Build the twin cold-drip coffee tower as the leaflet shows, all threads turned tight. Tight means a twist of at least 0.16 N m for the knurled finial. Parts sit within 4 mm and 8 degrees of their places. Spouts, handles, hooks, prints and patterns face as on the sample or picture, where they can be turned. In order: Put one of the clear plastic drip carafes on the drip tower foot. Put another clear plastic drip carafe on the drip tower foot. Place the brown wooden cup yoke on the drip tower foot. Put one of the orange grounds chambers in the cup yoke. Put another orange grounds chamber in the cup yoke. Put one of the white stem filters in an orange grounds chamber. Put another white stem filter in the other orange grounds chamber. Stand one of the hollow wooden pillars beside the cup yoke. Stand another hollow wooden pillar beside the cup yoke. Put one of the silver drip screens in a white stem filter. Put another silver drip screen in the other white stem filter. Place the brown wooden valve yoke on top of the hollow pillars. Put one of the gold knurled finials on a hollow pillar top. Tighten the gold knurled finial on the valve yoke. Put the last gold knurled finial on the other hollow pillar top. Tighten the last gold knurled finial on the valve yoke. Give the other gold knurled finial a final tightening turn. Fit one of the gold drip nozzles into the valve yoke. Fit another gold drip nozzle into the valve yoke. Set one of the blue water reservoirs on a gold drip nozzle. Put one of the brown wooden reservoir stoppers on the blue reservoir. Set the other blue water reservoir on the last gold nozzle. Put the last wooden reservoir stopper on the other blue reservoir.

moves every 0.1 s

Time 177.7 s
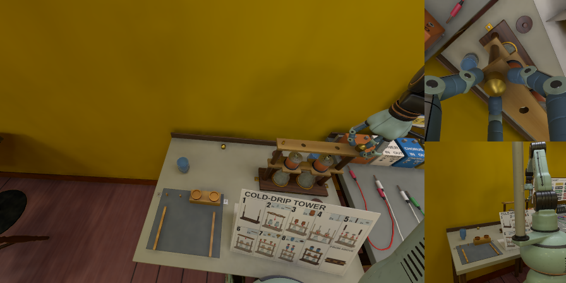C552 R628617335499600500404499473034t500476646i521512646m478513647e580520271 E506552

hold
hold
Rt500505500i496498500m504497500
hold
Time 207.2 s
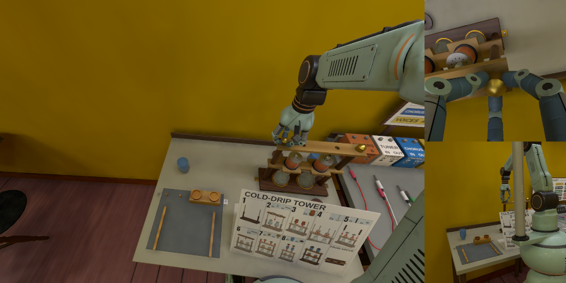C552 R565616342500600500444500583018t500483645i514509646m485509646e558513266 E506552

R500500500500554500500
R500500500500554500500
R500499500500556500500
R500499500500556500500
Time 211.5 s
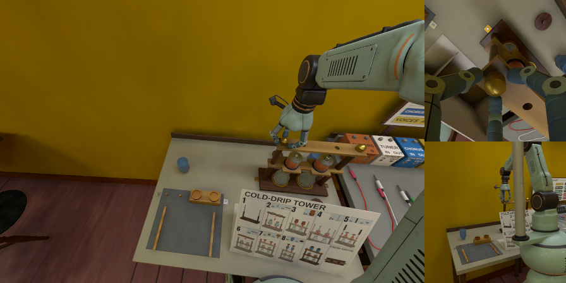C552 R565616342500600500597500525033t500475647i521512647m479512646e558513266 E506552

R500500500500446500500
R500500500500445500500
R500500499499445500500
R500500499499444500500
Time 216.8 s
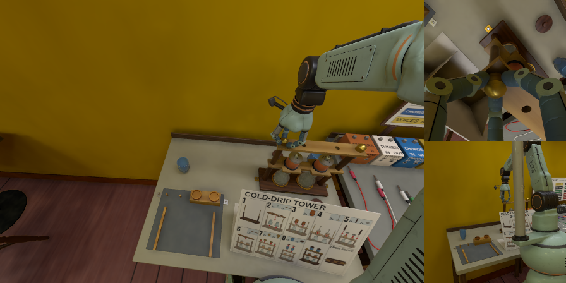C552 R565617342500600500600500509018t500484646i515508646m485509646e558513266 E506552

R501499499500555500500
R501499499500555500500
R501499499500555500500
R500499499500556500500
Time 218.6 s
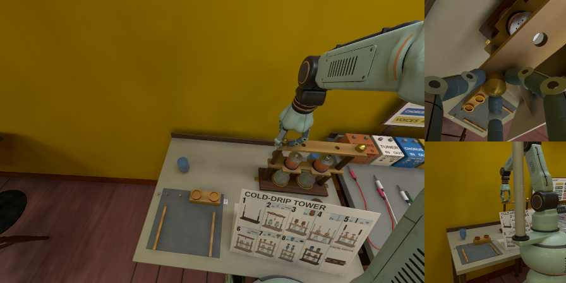C552 R565617342500600499512500401030t500477646i519512646m480512646e558513266 E506552

Rt500498500i502501500
R500500500500487500500
R500500500500465500500
R500500500500450500500
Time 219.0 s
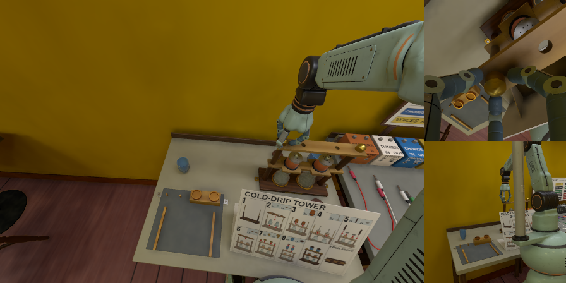C552 R565617342500600499536500407034t500475646i522513646m479513646e558513266 E506552

R500500500500446500500
R500500500500445500500
R500500500500444500500
R500500500500445500500
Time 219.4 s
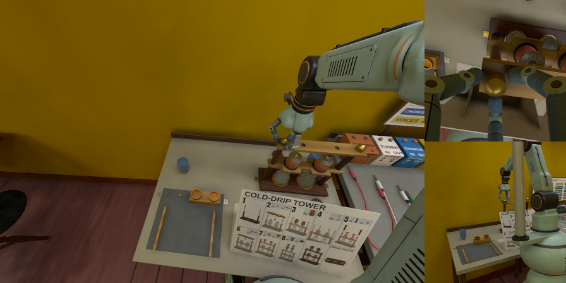C552 R565617342500600499593500464034t500475646i522513646m479513646e558513266 E506552

R501500500500445500500
R501500500500446500500
R500500500500445500500
R500500500500445500500
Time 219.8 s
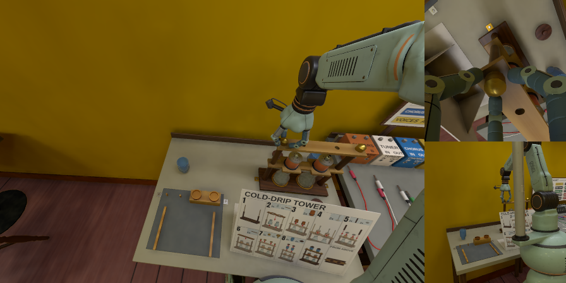C552 R565617342500600500590500544034t500475646i522513646m479513646e558513266 E506552

R500500500500445500500
R500500500500446500500
R500500500500444500500
R500500500500445500500
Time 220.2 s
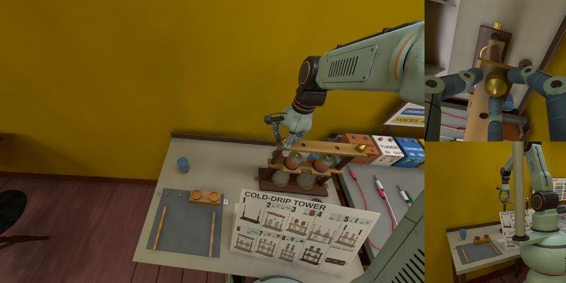C552 R565617342499600500527500596034t500475646i522513646m479513646e558513266 E506552

R500500500500445500500
R500500500500445500500
R500500500500446499500
R500500500500446499500
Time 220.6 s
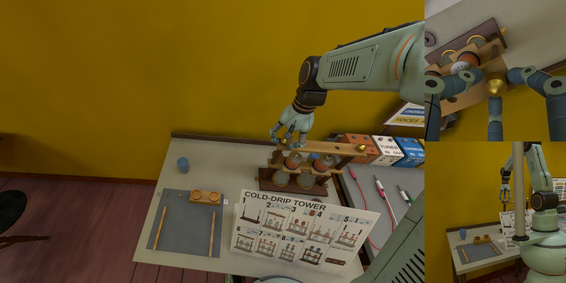C552 R565617342500600500447500585034t500475646i522513646m479513646e558513266 E506552

R500500500500445500500
R500500500500445500500
R500500500500445500500
R500500500500445500500
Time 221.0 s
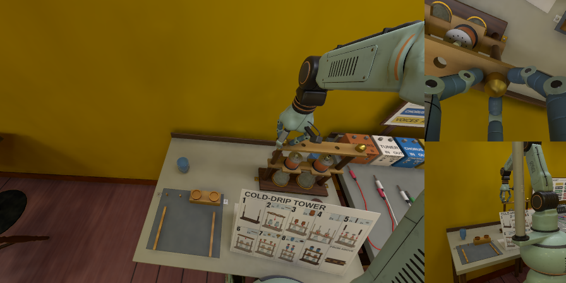C552 R565617342499600500401499517034t500475646i522513646m479513646e558513266 E506552

R500500500500446499500
R500500500500458499500
R500500500500480500500
R500500500500495500500
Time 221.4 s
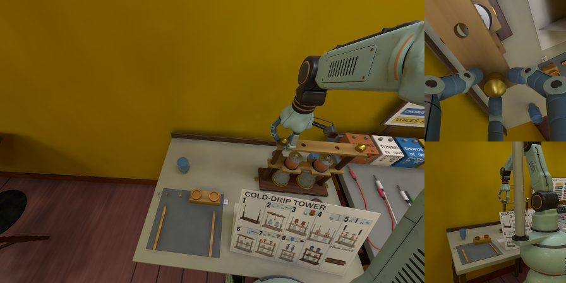C552 R565617342500600500409499459034t500475646i522513646m479513646e558513266 E506552

hold
hold
Rt500504500i496498500m503498500
hold
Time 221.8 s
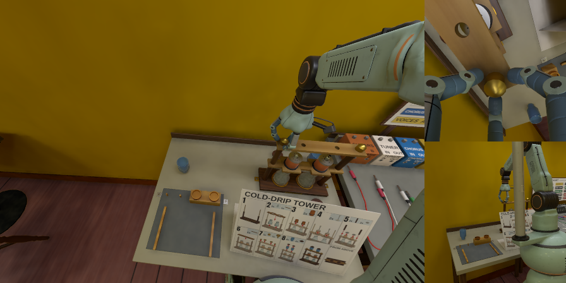C552 R565617342500600500409500459031t500477646i520512646m480512646e558513266 E506552

Rt500504500i496498500
Rt500504500i496498500m503498500
Rt500504500i496498500m503498500
Rt500504500i496497500m503498500
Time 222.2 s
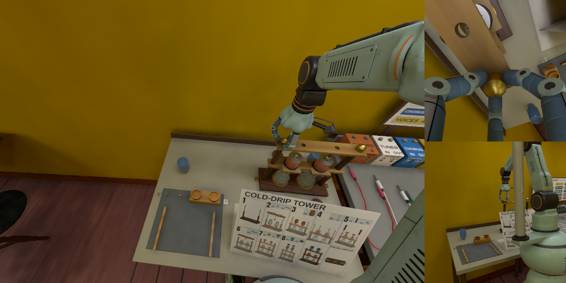C552 R565617342500600500409500459023t500481647i516510647m482510646e558513266 E506552

Rt500499500i499499500m499500500
Rt500512495i486491492m514492493
Rt500523487i472484480m528484481
Rt500525485i471483477m530483478
R500500500500511500500t500522487i474485481m526485482
R500499500500532500500i473484481
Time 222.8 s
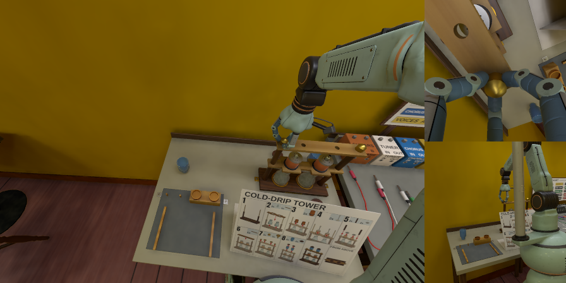C552 R565617342500600500406500465019t500483646i515509646m484508645e558513266 E506552

R500499500500545500500t500522488i473484480m527486482
R500499500500549500500t500523486i471482477m529485479
R500499500500551500500t500526484i468480474m532483476
R500499500500550500500t500529481i465479469m535481471
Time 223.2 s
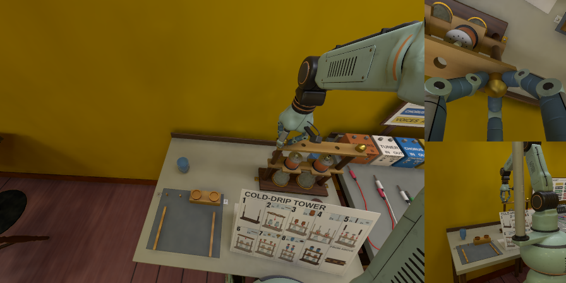C552 R565617342500600499407500536018t500483646i515509646m485508645e558513266 E506552

R500499500500549500500
R500499500501549500500m534482472
R500499500501550500500
R500499500500550500500
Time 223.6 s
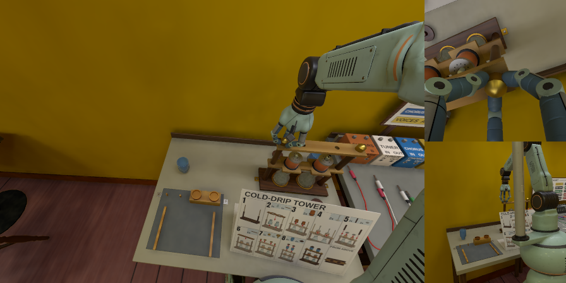C552 R565617342500600500457500590018t500483645i515509646m485508645e558513266 E506552

R500499500500550501500
R500499500500550500500
R500499500500550500500
R500499501500550500500
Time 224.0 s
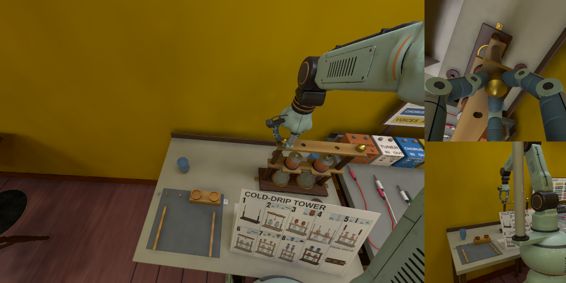C552 R565617342500600499531501595018t500483645i515509646m485508645e558513266 E506552

R500499500500550500500
R500499500500550500500
R500499501500544500500
R501499500500534500500t500528482i462484469m531477472
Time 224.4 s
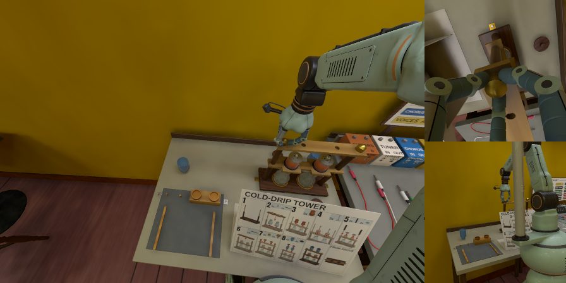C552 R565617342500600499587501550018t500484645i517503645m489513645e558513266 E506552

R501499500501527500500i462488470m529474472
R501499501501525500500i460491470m526472473
R501499501500519500500i459493470m524470474
R501499501500509500500
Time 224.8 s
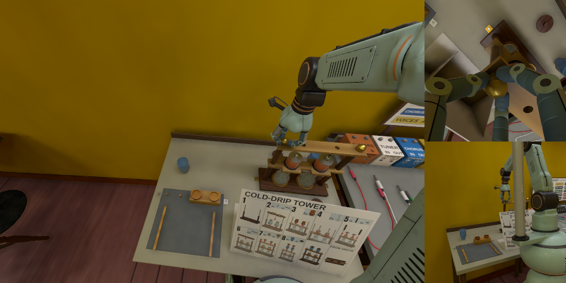C552 R565617342499600499599501516018t500484645i517500645m491515644e559513266 E506552

Rt501527482i458495470m523468473
hold
Rt501527482i458496470m523467472
R501499500500507500500t501527482i458497470m523466472
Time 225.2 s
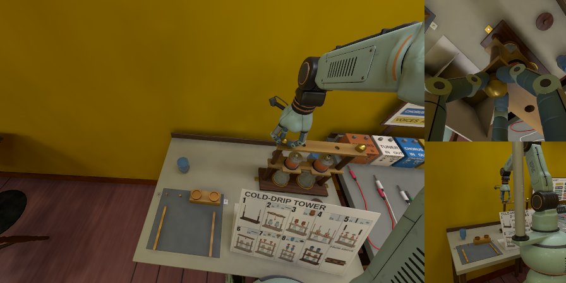C552 R565617342499600500599501514017t500484645i517501645m491515644e558513266 E506552

R501499500500518500500t501527482m522465472
R501499500500525500500t501527482i457498470
R501499500500527500500t501528482m523465471
R501499499500521500500t502528482i458498470m524465471
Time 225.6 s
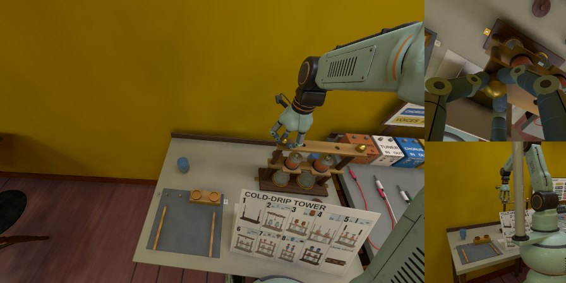C552 R565617342499600500598501482017t500484645i516502645m489514645e558513266 E506552

R501499499500511499500t502527482m523464470
Rt502527482i457500470m523463470
Rt502528482
Rt502528482i457501470m522462470
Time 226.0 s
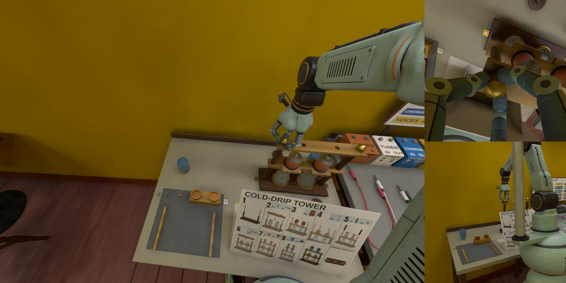C552 R565617342500600500596500473017t500484645i516502645m488514645e558513266 E506552

R501499498500507500500t502528482
R501499498500519500500t502527482i457502470m522461469
R501499498500526500500t502527482i456503470m522460469
R501499498500529500500t502528482m521460469
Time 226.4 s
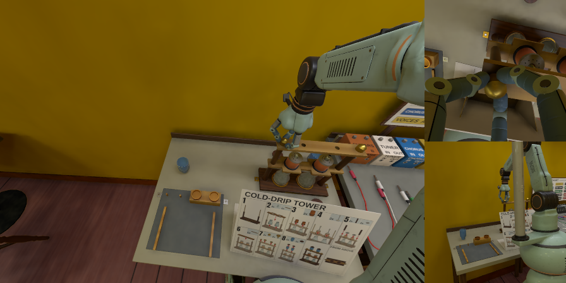C552 R565617342500600500588500453017t500484645i516501645m490515644e558513266 E506552

R501499498500523500500t503527482
R501499498500512500500t503527482
Rt503527482i459506472m520457469
Rt503527483i460507473
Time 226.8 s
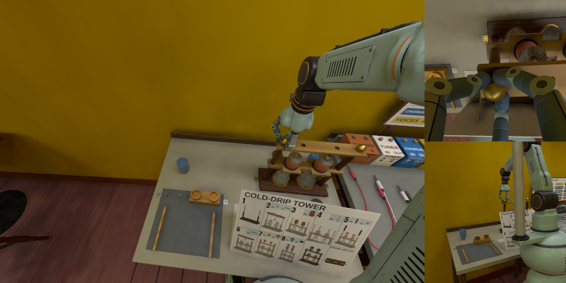C552 R565617343500600500577500436016t500485644i513498643m489517644e558513266 E506552

Rt503527483
Rt501514493i475499486m519475483
Rt500499500i499500500m501500500
Rt500498500i502501500m498501500
Rt500497500i503503500m496502501
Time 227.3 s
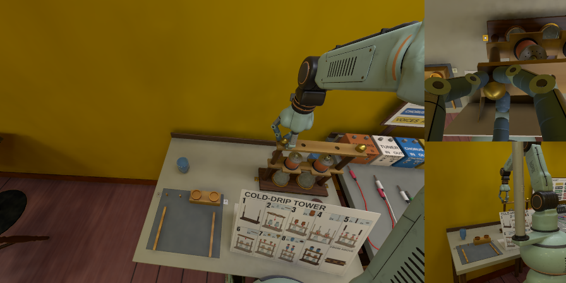C552 R565617343500600500576500435020t500482645i516497645m490518645e558513266 E506552

Rt500497499i502504499m495501500
hold
Ri499503499m499500499
Ri498503500m500501500
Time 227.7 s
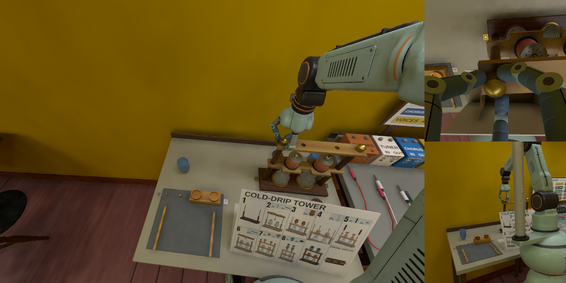C552 R565617342500600500576500435027t500479644i520500644m485519645e558513266 E506552

R500500500500487500500i497502499m501500500
R500500500500465500500m500500501
R500500499500450500500i497501499
R500500499500445500500t500501500i497500499
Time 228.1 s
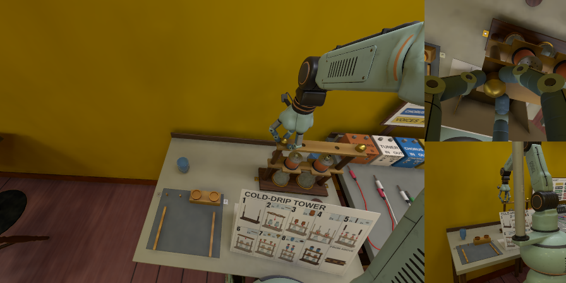C552 R565617342500600500594500465027t500479644i519503644m486519645e558513266 E506552

R500500500500445500500i497499499
R499500500499445500500i497498499
R499500500499458500500t500502500i497497499
R500500499500479500500i496496498
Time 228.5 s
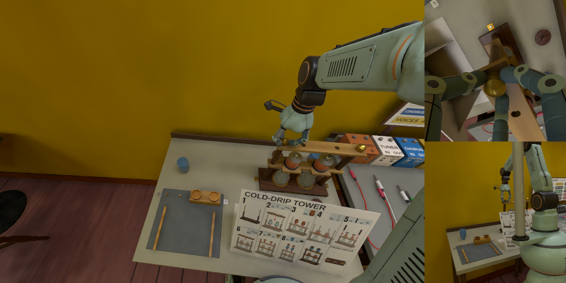C552 R565617342499600499587501549026t500480644i518503644m486519645e558513266 E506552

Ri496496498
hold
hold
Rt500496502i500508502m498491501
hold
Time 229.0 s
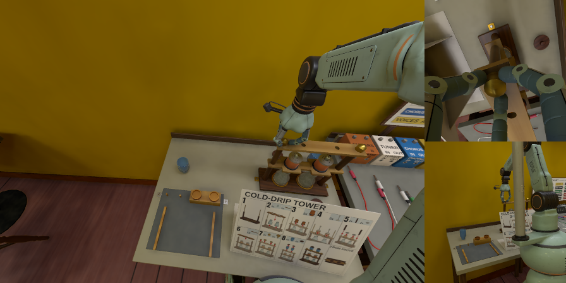C552 R565617342499600500585501553026t500479646i519504645m484515646e558513266 E506552

Ri500508502m499492501
R500500500m502495501
Rm503497500
Ri500501500m504497500
Rt500512495i486492493m514491492
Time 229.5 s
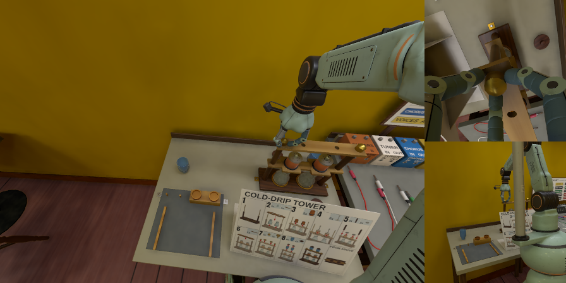C552 R565617342500600500585501553026t500477647i519510646m485510647e558513266 E506552

Rt500523489i472484482m527484480
Rt500530482i464479470m536479467
Ri466480471
Ri467480472m534479469
hold
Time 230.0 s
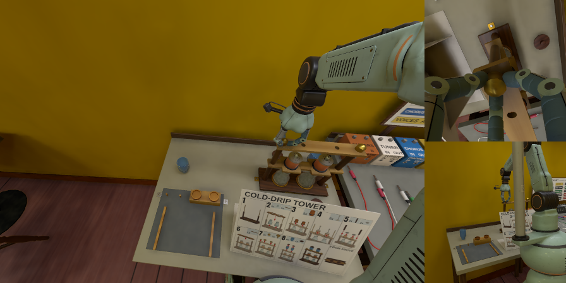C552 R565617342500600499585501553018t500482644i515509645m487509646e558513266 E506552

R499499500500506500500t500525484
R499499500500517500500
R499499500500525500500
R499499501500528500500
